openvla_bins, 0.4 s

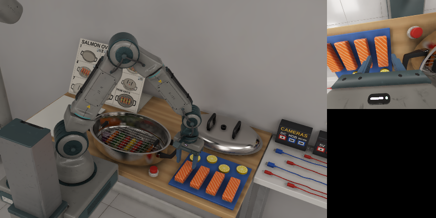R 91 212 1465, -5 83 56, -87 -31 39, 57. Base. Camera 1067, 4 -83 -56

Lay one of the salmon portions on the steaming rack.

128 136 136 128 126 127 133 128 128 128
